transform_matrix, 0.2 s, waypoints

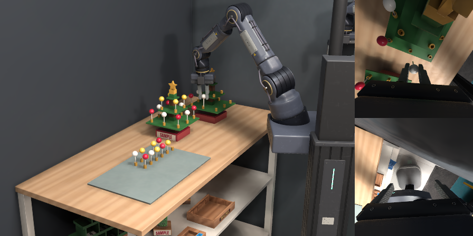R 359 -118 360, 0 0 -100, 0 -100 0, 110. L 362 523 150, 1 -7 -100, -21 -98 6, 23. Base. Camera -2098 464 962, 93 7 -35, 8 -100 0
right matrix: 1.000 0.000 -0.002 0.359 0.000 -1.000 -0.001 -0.118 -0.002 0.001 -1.000 0.360; gripper: 0.110
left matrix: 0.978 -0.210 0.011 0.362 -0.208 -0.976 -0.067 0.523 0.025 0.063 -0.998 0.150; gripper: 0.023
base: 0.000 0.000 0.000

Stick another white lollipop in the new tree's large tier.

right matrix: 1.000 0.000 -0.001 0.358 0.000 -1.000 -0.001 -0.119 -0.001 0.001 -1.000 0.360
left matrix: 0.976 -0.218 0.016 0.392 -0.217 -0.974 -0.067 0.528 0.030 0.061 -0.998 0.150; gripper: 0.022
